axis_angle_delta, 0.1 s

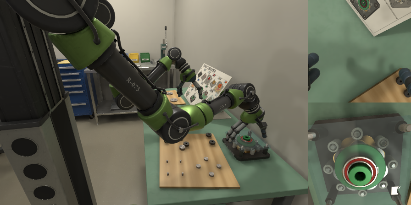R 682 -7 60, 1 1 -100, -100 4 -1, 126, tips 0 -85 139, 12 84 141, -12 84 140. L 516 281 171, 17 3 -98, 65 -75 10, 111, tips 0 65 146, 12 -64 147, -12 -64 147. Base. Camera 191 -540 515, 13 90 -41, 99 -16 -3

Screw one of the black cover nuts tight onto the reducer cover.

right position: -0.1 -0.2 1.2; rotation: -0.23 -0.63 -0.74 0.3; thumb: 0.0 0.0 0.0; index: 0.0 0.1 -0.1; middle: 0.0 0.0 0.0
left position: 0.0 0.0 0.0; gripper: 11.2; thumb: 0.0 0.1 0.0; index: 0.0 -0.1 0.0; middle: 0.0 0.0 0.0
